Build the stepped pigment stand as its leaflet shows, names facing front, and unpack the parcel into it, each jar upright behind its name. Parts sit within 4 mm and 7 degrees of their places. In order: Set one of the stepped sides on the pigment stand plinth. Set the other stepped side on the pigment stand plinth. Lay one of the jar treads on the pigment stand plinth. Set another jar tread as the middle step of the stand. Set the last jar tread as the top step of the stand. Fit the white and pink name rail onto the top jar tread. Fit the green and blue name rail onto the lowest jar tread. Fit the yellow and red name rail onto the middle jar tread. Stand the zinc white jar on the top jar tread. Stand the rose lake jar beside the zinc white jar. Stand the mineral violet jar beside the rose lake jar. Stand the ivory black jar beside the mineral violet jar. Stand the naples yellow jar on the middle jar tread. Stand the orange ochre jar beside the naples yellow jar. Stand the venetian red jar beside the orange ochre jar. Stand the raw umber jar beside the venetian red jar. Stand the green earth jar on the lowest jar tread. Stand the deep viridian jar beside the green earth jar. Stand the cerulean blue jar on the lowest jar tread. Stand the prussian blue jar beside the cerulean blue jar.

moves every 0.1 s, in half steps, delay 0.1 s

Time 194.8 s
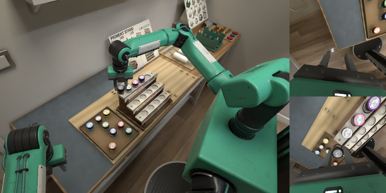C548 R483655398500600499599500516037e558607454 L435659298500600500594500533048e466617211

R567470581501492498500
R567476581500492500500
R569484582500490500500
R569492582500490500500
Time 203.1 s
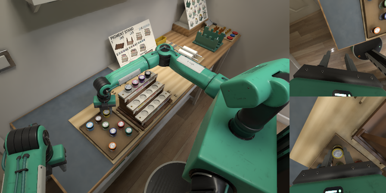C548 R461703392501600500599499514037e538632442 L434659298500600500594500533048e466617211

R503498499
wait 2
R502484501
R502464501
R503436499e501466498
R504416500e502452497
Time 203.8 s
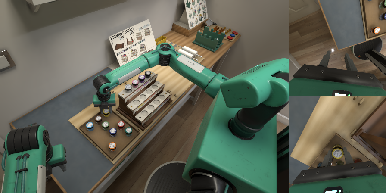C548 R461698392501600500599499514037e539628442 L434659298500600500594500533048e466617211

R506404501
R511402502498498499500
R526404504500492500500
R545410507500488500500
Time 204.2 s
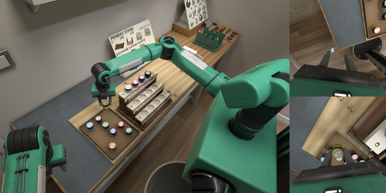C548 R462680392501600499599499515038e540619442 L434659298500600500594500533048e466617211

R562420510500486500500
R573428512500482500500
R583440513498480499500
R590454513499478497500
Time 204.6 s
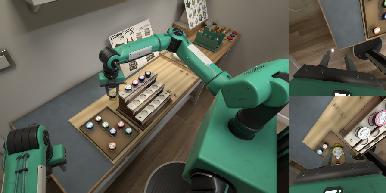C548 R474662394500600500597500526037e550611449 L434659298500600500594500533048e466617211

R595470514501476498500
R595488514500476500500e566496538
R583516513499480497500
R565542512499486497500
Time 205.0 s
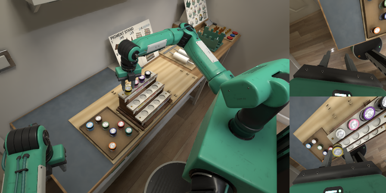C548 R493655397500600500591500542037e564608457 L434659298500600500594500533048e466617211

R540568508498490499500
R517580503500496500500
R507570500
R503550499500500500500
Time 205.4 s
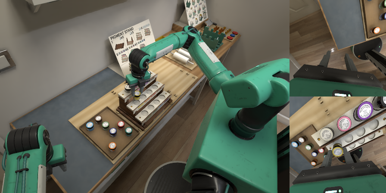C548 R503670399501600500587499549037e570617463 L434659298500600500594500533048e466617211

R503528499
R503512499
hold
R503500499
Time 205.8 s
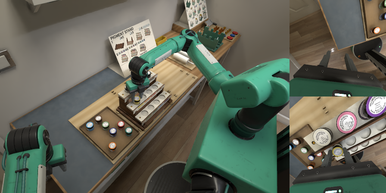C548 R503676399501600499587499549037e570620463 L434659298500600500594500533048e466617211

hold
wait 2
R502488501e499486497
R502478501e499484497
R503482499
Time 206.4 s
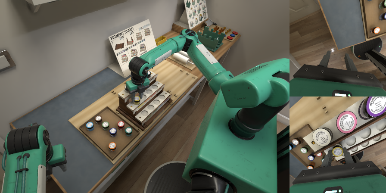C548 R503674399501600499587499549037e570618463 L434659298500600500594500533048e466617211

hold
hold
hold
R503508499
